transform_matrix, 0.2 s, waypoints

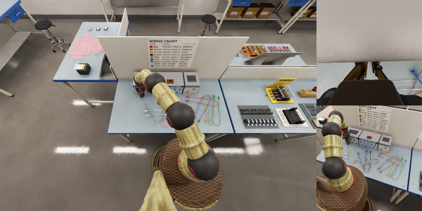R 678 362 49, 0 0 -100, 1 -100 0, 10. Base. Head 0 63. Camera 45 198 1083, 45 0 -90, 0 -100 0
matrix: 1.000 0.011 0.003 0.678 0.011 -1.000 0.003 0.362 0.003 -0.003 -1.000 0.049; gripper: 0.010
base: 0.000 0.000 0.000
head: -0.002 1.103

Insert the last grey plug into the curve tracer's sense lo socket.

matrix: 1.000 0.010 0.006 0.685 0.010 -1.000 0.004 0.363 0.006 -0.004 -1.000 0.050; gripper: 0.000
